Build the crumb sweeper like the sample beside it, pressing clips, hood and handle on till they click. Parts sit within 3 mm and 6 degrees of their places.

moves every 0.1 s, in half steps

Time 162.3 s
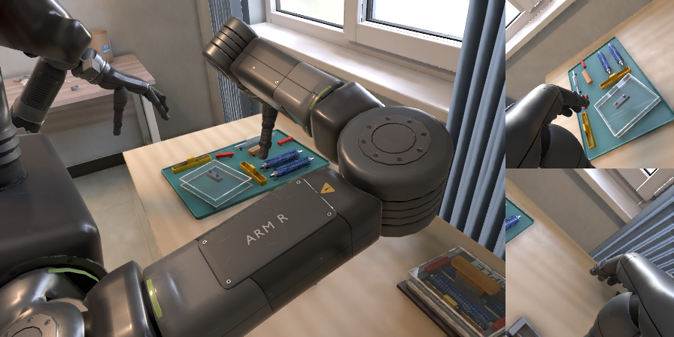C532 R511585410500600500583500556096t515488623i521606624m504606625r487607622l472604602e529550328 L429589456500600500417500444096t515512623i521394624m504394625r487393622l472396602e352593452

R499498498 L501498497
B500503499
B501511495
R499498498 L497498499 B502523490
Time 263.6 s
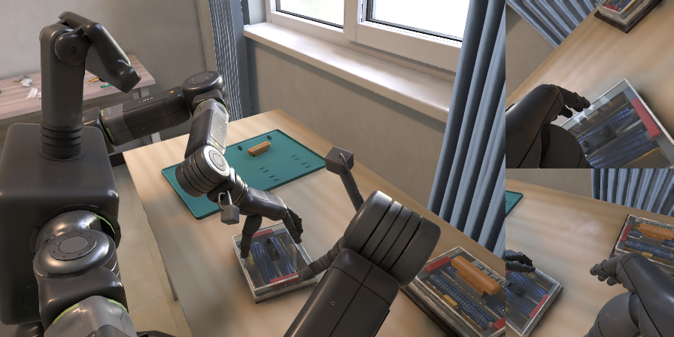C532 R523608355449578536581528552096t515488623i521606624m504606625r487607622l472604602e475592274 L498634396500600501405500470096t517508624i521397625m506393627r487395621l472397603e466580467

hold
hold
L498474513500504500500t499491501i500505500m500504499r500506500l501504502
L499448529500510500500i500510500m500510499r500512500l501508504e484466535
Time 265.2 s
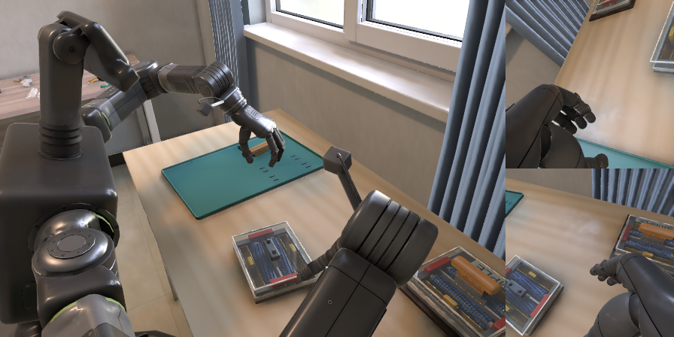C532 R522607355449578536581528552096t515488623i521606624m504606625r487607622l472604602e474591273 L495622462500600500407500537040t515479624i521424625m504424625r488424621l472422609e417585522

L497500619502538499500t500496500i500503500m500502500
L495498620502538499500t500503500i500500501m500500501
L493500621500538500500
L494500618500536500500t500503500i500499500
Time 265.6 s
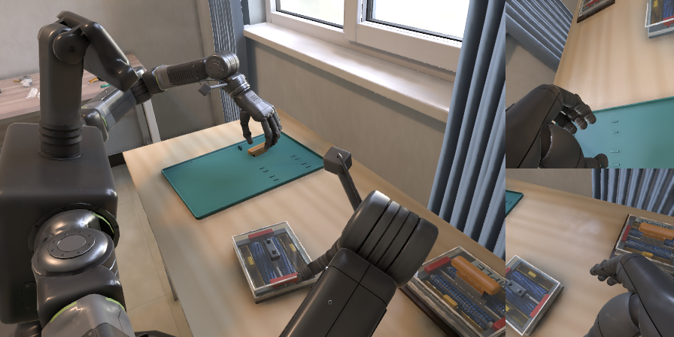C532 R522607355449578536581528552096t515488623i521606624m504606625r487607622l472604602e474591273 L494622486500600500420500559042t515481624i521425626m504424626r488424621l472422609e405590526

L495504615502534499500e488510503
L496512614502530499500e498508501
L496530605502528499500m500500499e506512499
L495548589500524500500
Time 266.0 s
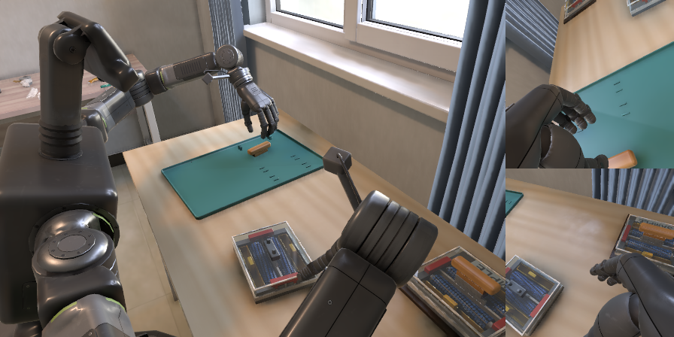C532 R522607355449578536581528552096t515488623i521606624m504606625r487607622l472604602e474592274 L493626507500600500433500574042t515482624i521425625m504424625r488424621l472422609e404593527

L496554556500518500500
L498552527503512501500
L498532508
L499512503502502499500
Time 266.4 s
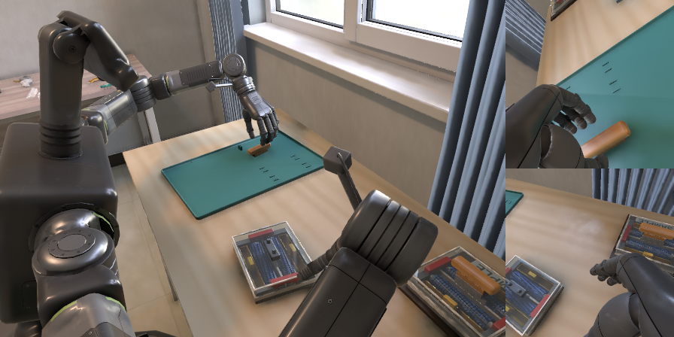C532 R522608355449578536581528552096t515488623i521606624m504606625r487607622l472604602e474591273 L493635513500600500439500579043t515482624i521425625m504424625r488424621l472422609e405596526

hold
hold
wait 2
L498510497t500497500i500503500m500502500r500503500l500502500
L499522494t500495500i500505500m500504500r500505500l500505500
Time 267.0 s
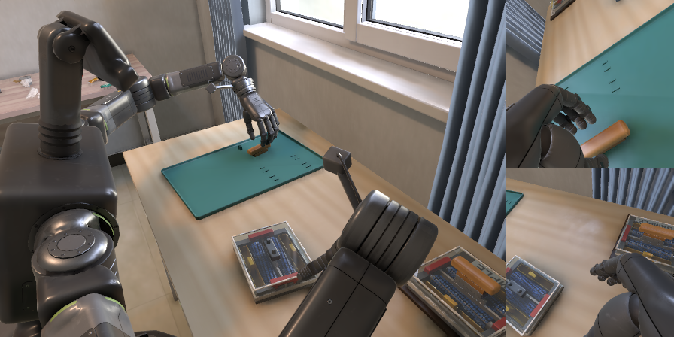C532 R522607355449578536581528552096t515488623i521606624m504606625r487607622l472604602e474591273 L493636513500600500439500579040t515480624i521426625m504425625r488426621l472424609e405597526

L497528495i500505500m500504500r500505500
L499524498t500496500i500505500m500504500r500505500l500505500
L498516501t500496500i500505500m500504500r500505500l500505500
L498510501i500505500m500504500r500505500l500505500
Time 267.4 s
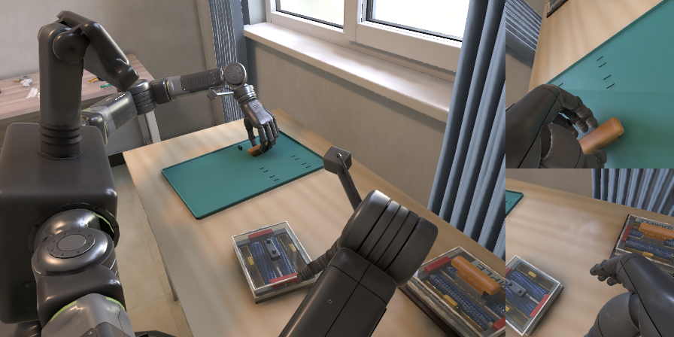C532 R522608355449578536581528552096t515488623i521606624m504606625r487607622l472604602e474591273 L493641512500600500439500579028t515475624i521433625m504431625r488433621l472430609e405599526

Lt500496500i500505500m500504500r500505500l500505500
Lt500496500i500505500m500504500r500505500l500506500
Lt500496500i500506500m500504500r500505500l501506500
Lt500501500i500506500m500504500r500505500l501506500
